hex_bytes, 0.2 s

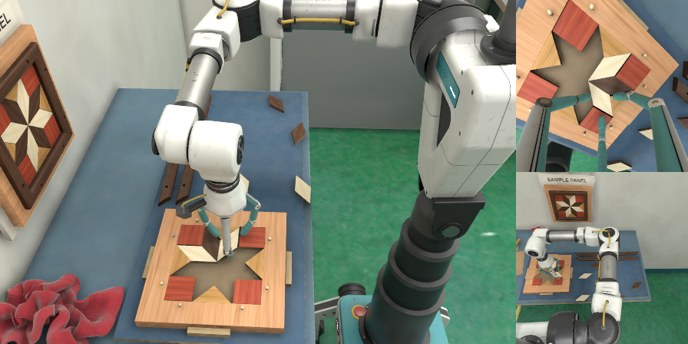R -73 754 579, 0 99 14, -3 -14 99, 50, tips 0 -32 200, 27 15 200, -27 16 199. Base. Camera 799, -1 70 72, 100 2 0

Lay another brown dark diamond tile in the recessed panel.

7CA87377A800800800B228007F180080A80D8007E080D801800800800
